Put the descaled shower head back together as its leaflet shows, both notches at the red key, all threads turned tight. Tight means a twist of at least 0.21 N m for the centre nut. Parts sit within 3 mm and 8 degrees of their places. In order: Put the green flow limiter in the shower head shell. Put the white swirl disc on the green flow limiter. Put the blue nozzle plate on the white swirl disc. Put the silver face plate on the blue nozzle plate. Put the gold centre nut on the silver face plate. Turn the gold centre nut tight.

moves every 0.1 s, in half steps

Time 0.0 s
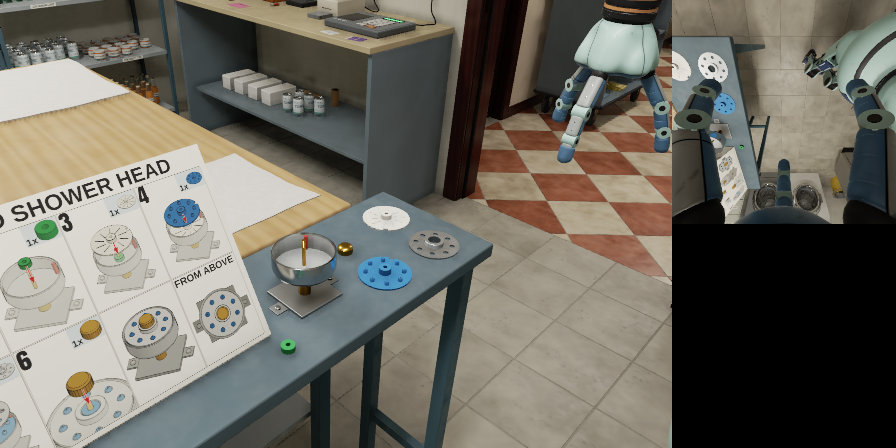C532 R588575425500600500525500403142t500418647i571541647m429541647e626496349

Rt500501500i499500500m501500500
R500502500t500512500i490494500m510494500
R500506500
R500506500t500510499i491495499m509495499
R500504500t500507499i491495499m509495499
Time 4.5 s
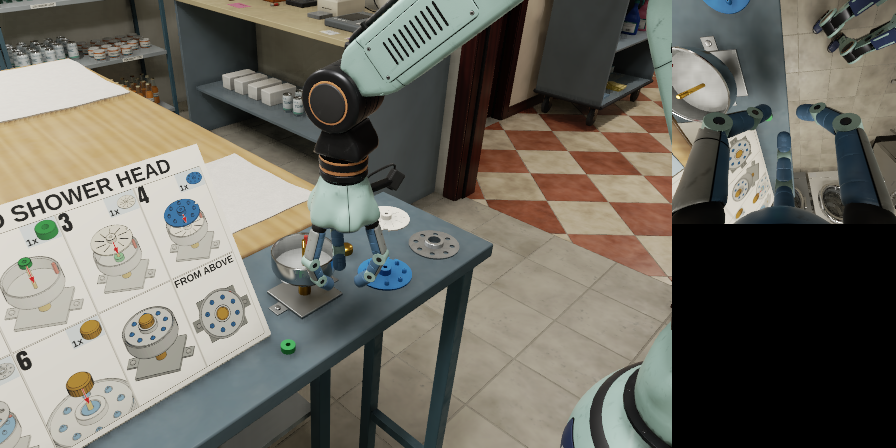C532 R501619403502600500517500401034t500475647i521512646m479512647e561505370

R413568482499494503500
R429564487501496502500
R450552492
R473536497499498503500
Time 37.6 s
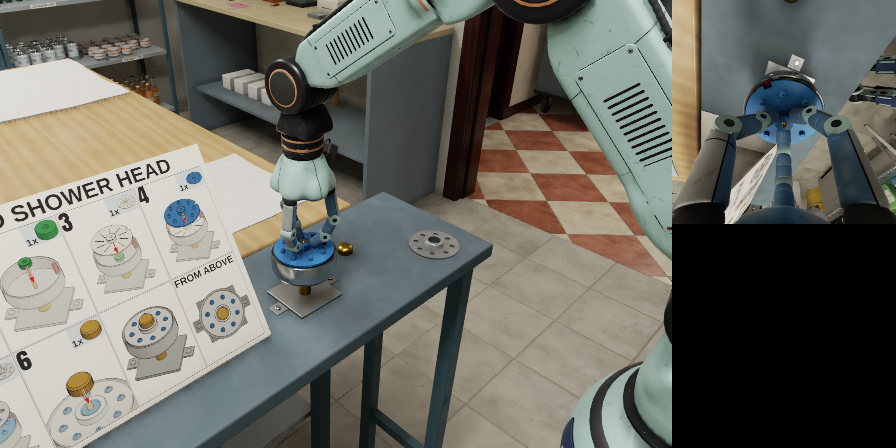C532 R489623432500600500558500418016t500485646i513508646m486508646e548517387

R500510500
R500508500
R500506500
R500504500
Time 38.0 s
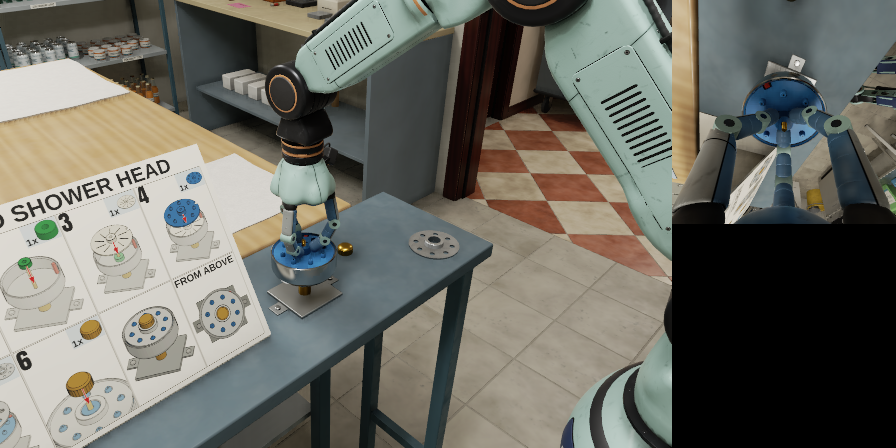C532 R489624432500600500558500418016t500485646i513508646m486508646e548517387

hold
hold
Rt500506498i492497497m509495496
R500500500t500501500i499500500m501500500
R500498500t500498500i502501500m498501500
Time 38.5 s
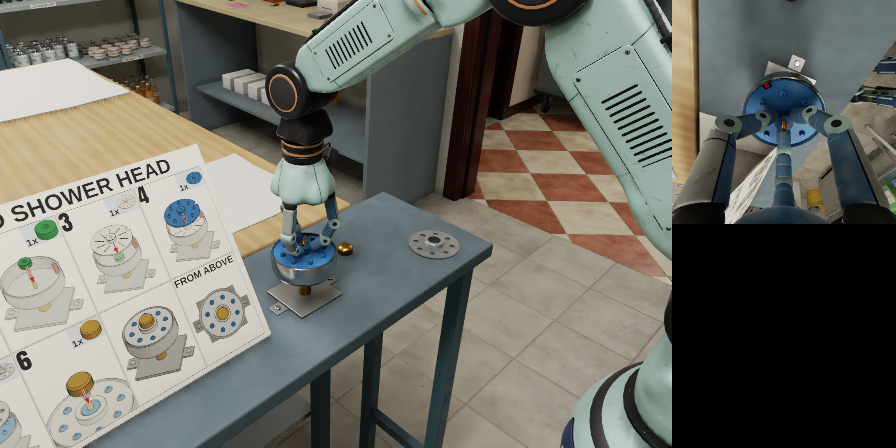C532 R489624432500600500558500418018t500484646i514508646m485508647e548517387

R500496500t500496500i503502500m497502500
Rt500497499
hold
Rt500499500i502501500m499501500
Rt500498501m499501500
hold
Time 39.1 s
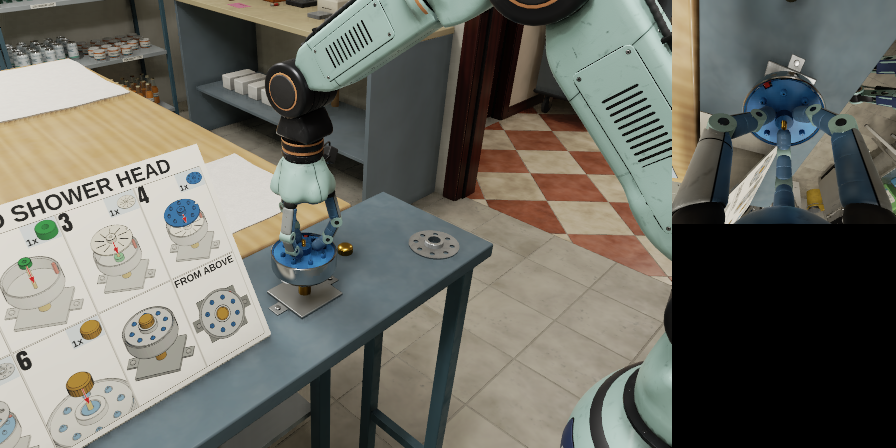C532 R489624432500600500558500418026t500479646i518510646m482510647e548517387

hold
R500474500
R506450504500502500500
R539458524500510500500
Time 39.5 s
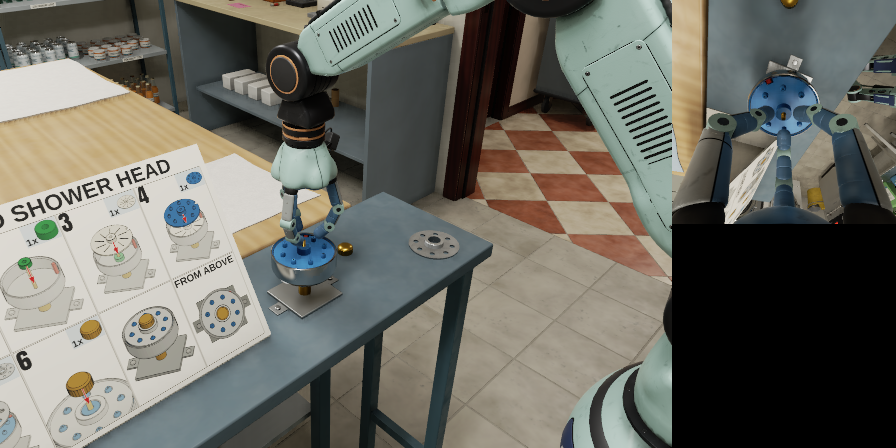C532 R489618432500600500557500418027t500479647i518510646m482511647e550515386

R575480548500518500500t500494500i506503500m495503500
R592502560499522498500t500490500i509505500m492505500
R595518564499526498500t500492500
R593528562500528500500
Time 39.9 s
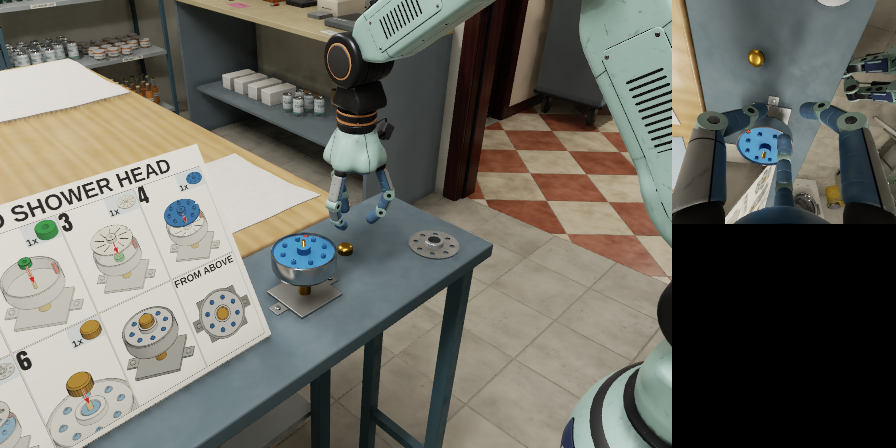C532 R510619446500600499541500409044t500470647i526515646m475515647e558512389

R592532560502530499500m498501500
R594536562501530497500
R592538560501528497500
R592542560502528499500
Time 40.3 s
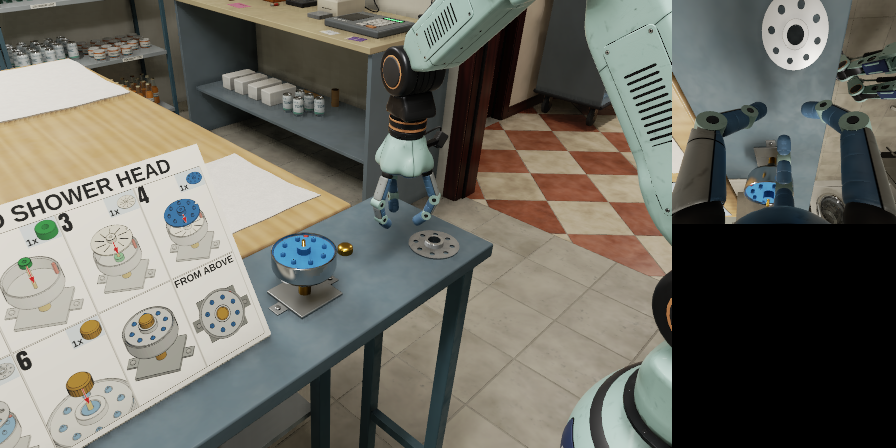C532 R531627459500600500519500402046t500469647i527515646m473515647e563512396

R589542557502524499500
R575540549499518498500
R558536537499512498500
R536526523502508499500
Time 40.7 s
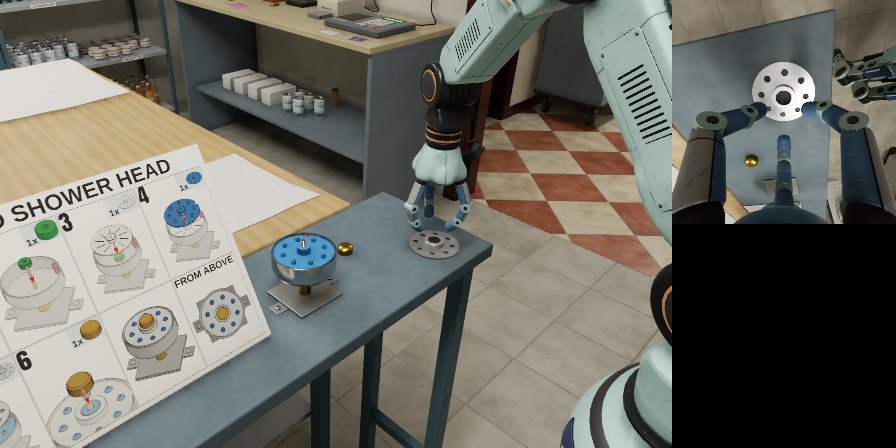C532 R546635468500600499507499400046t500469647i527515646m473515647e567516406

R517516511
R505508502
R500504500
hold
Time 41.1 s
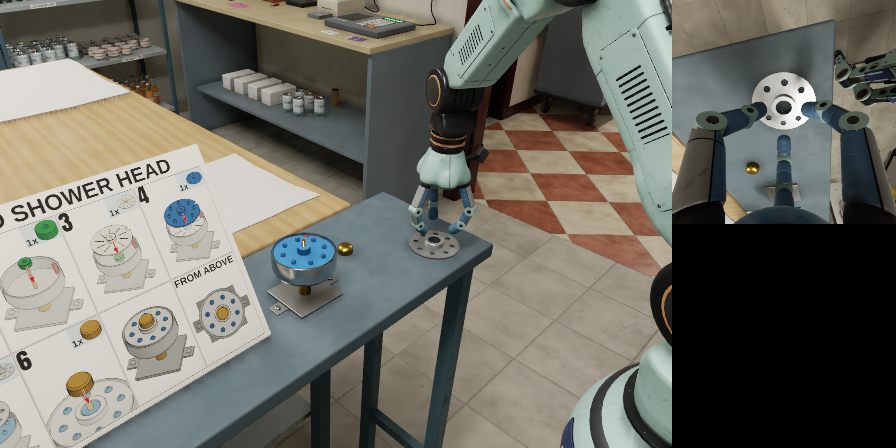C532 R547637469500600500506500400046t500469647i527515646m473515647e568517408

R500500500
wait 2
R500512500
R500524500500502500500
R500530500
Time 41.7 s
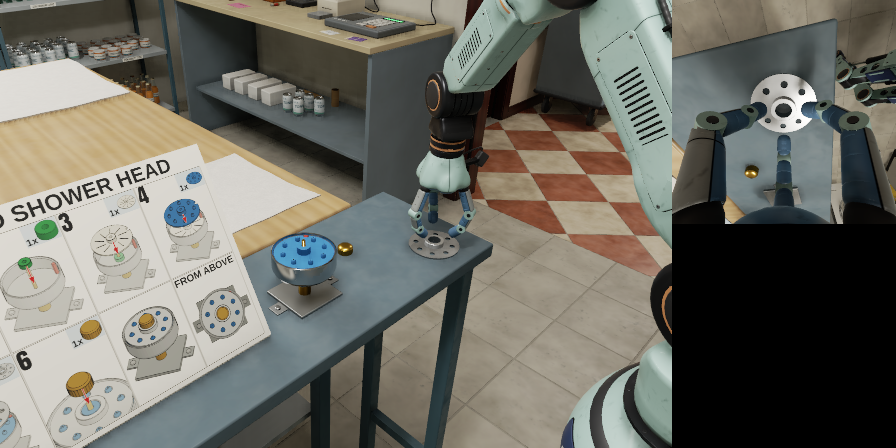C532 R547639469500600500505500400046t500469647i527515646m473515647e567518409

R500530500
R500524500
R500516500
R500510500
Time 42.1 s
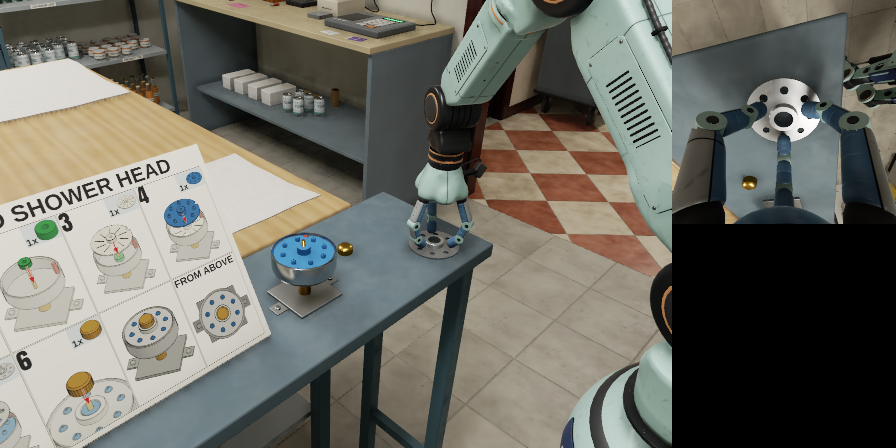C532 R547644469500600500505500400046t500469647i527515646m473515647e566521411

R500506500
hold
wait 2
Rt500505500i496498500m504498500
hold
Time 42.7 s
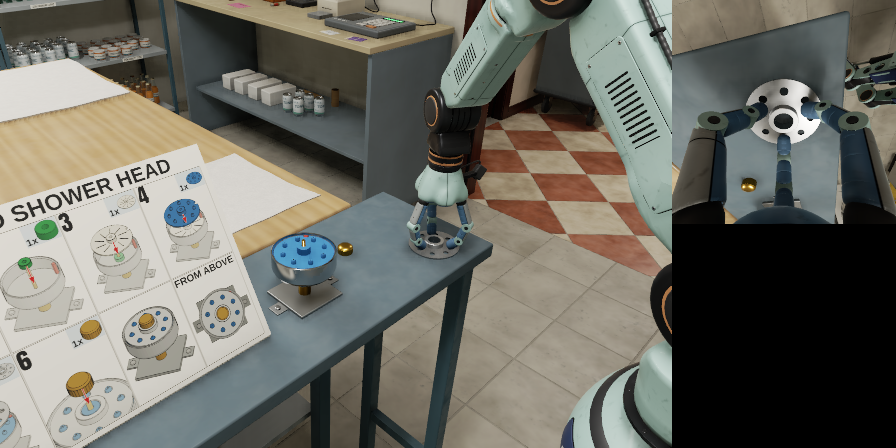C532 R547645469500600500505500400042t500472647i526514646m475515646e566521412

Rt500505500m504498500
Rt500505500i496498500m504498500
Rt500505500m499500500
Rt500500499i496498501
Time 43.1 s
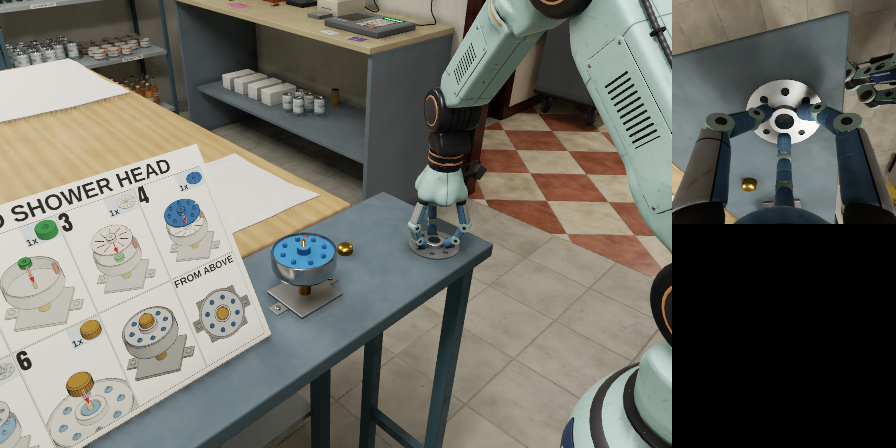C532 R547645469500600500505500400035t500477647i522512646m477514647e566521412

Rt500499500m499500500
R500502500i496498500
Rt500503499i497498498m504498499
Rt500508497i493496496m509495496
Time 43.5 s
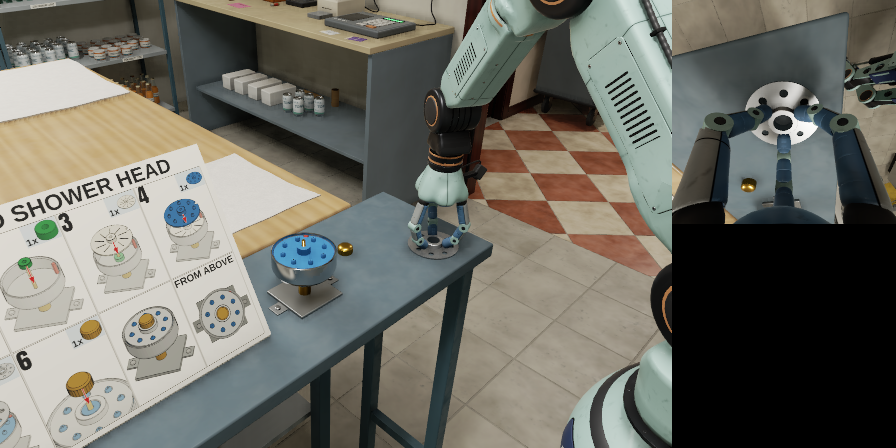C532 R547645469500600500505500400032t500476646i519511646m477513646e566521412

Rt500511496i488493494m513492494
Rt500508497i490494495m510494496
hold
Rt500508497m510494496
Ri490494495
hold
Rm511494496
R497488499t500509497i489494495m512493495
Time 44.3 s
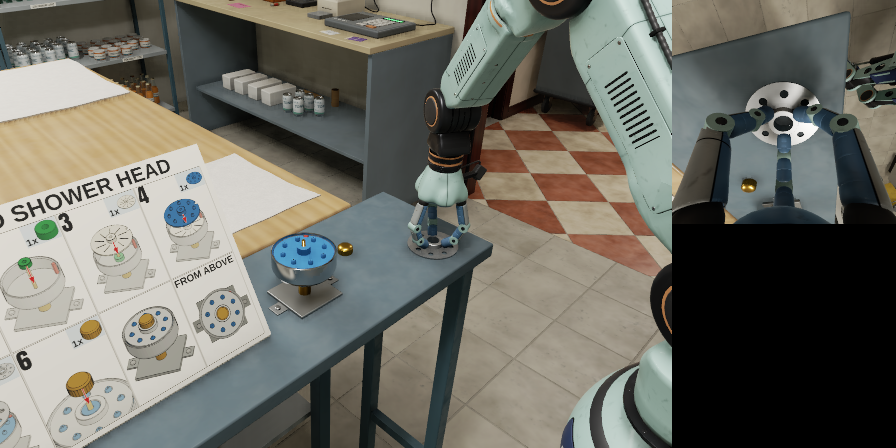C532 R547645469500600500505500400029t500478646i518510645m479513646e566521412

R492464496
R472446482500502500500
R443440461500506500500
R420440448500508500500
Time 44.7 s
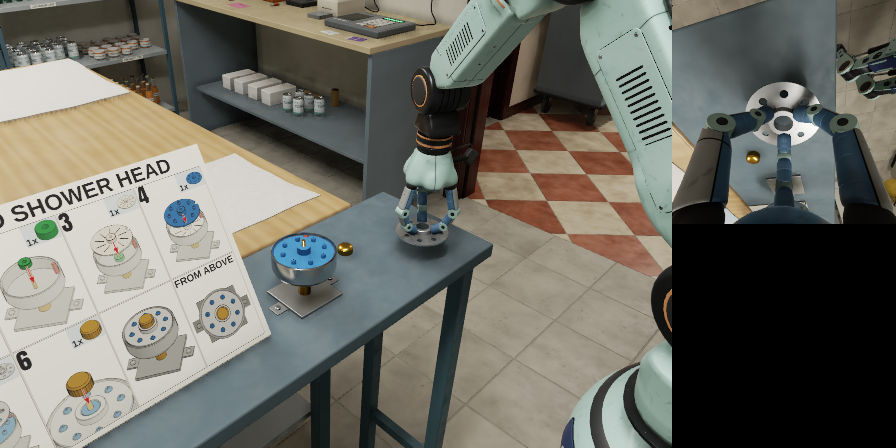C532 R539633464500600501502501400029t500478646i518510645m479513646e565516404

R411442443500508500500
R409446441498508501500
R411448441498510501500
R408450440498510501500
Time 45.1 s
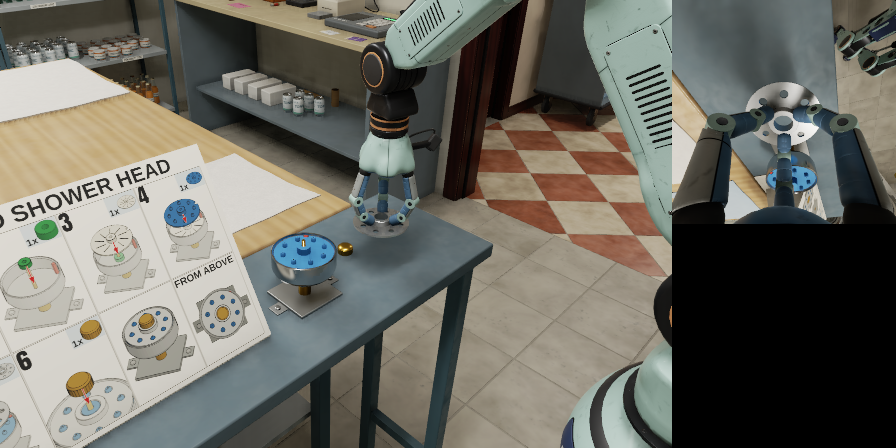C532 R518621451500600501495501400029t500478646i518510645m479513646e561512393

R407456438498510501500
R406460438498510501500
R403466437498508501500
R413480442498506501500
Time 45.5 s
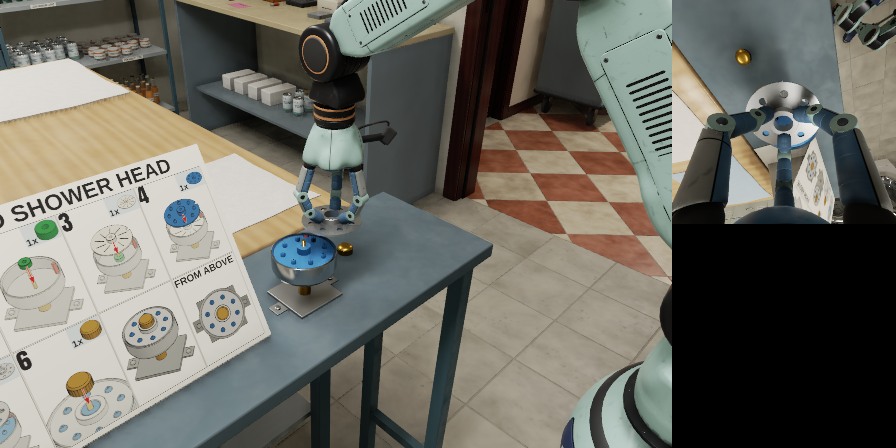C532 R498613437501600501488501401029t500478646i518510645m479513646e556512386

R428498454498504501500
R453512470498504501500
R476516485
R492514495
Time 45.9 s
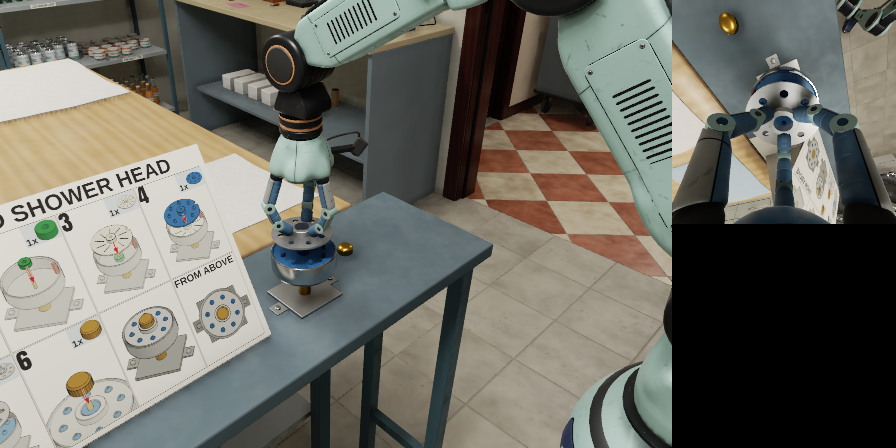C532 R489615432501600500486500401029t500478646i518510645m479513646e550515385

hold
hold
hold
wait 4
R503500501
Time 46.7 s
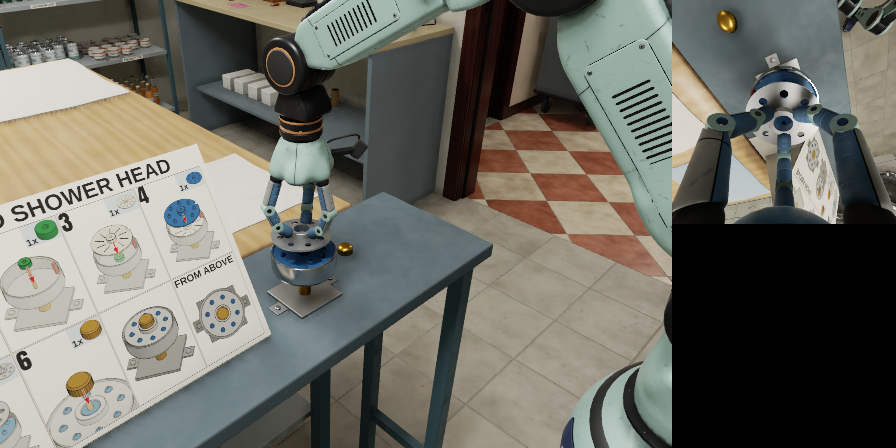C532 R489616432500600500486500401029t500478646i518510645m479513646e550515385

R504502501
R504506501
R502508499
R500510500
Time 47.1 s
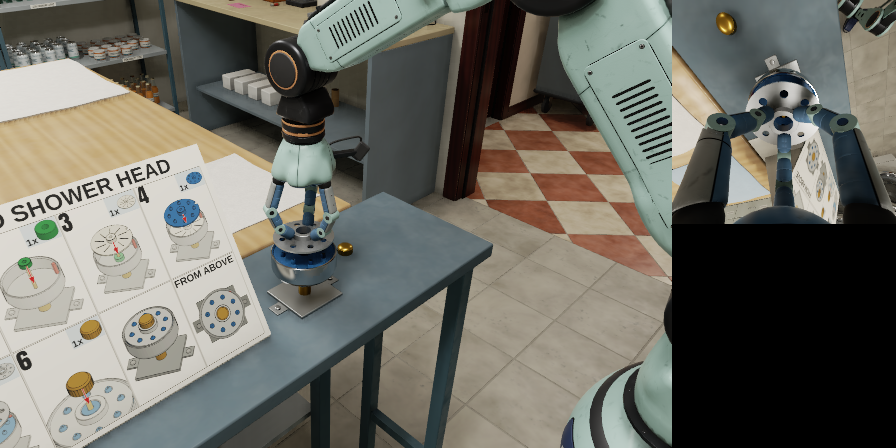C532 R489617432500600500486500401029t500478646i518510645m479513646e550515385

R500510500
R500510500
R500510500
R500512500
